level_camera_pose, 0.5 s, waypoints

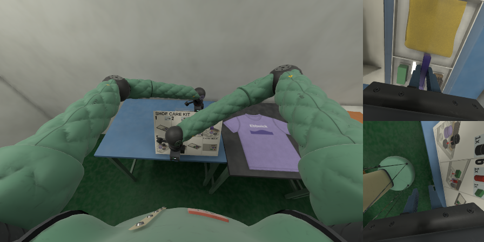R -29 649 299, 0 100 -1, 8 1 100, 26. L 119 706 682, 0 100 0, 6 0 100, 16. Base. Head 0 48. Camera 773, 0 75 66, 100 0 0
R493662325500600499508501600026 L530677421500600500506500600016 B500500500 E500500

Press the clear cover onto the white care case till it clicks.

R493662324500600500508500600026 L530675420500600500506500600000
